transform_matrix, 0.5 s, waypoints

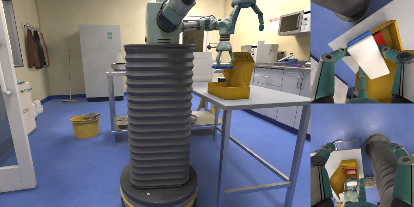R 335 -330 1178, 0 0 -100, -87 50 0, 138, tips 0 -77 146, 66 39 147, -67 39 147. L 408 -4 1002, -1 1 -100, -10 100 1, 63, tips 0 51 147, 29 -18 146, -29 -18 146. Base. Camera -108 -1169 1071, 7 97 -25, 100 -8 -1
right matrix: -0.496 -0.868 0.003 0.335 -0.868 0.496 0.000 -0.330 -0.001 -0.003 -1.000 1.178; gripper: 0.138; thumb: 0.000 -0.077 0.146; index: 0.066 0.039 0.147; middle: -0.067 0.039 0.147
left matrix: -0.995 -0.099 -0.006 0.408 -0.099 0.995 0.005 -0.004 0.006 0.006 -1.000 1.002; gripper: 0.063; thumb: 0.000 0.051 0.147; index: 0.029 -0.018 0.146; middle: -0.029 -0.018 0.146
base: 0.000 0.000 0.000

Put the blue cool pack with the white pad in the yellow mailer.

right matrix: -0.496 -0.868 0.003 0.335 -0.868 0.496 0.000 -0.330 -0.001 -0.002 -1.000 1.178; thumb: 0.000 -0.077 0.147; index: 0.067 0.039 0.147
left matrix: -0.995 -0.098 -0.003 0.408 -0.098 0.995 0.003 -0.030 0.003 0.003 -1.000 0.961; gripper: 0.048; thumb: 0.000 0.039 0.145; index: 0.028 -0.009 0.145; middle: -0.026 -0.009 0.145
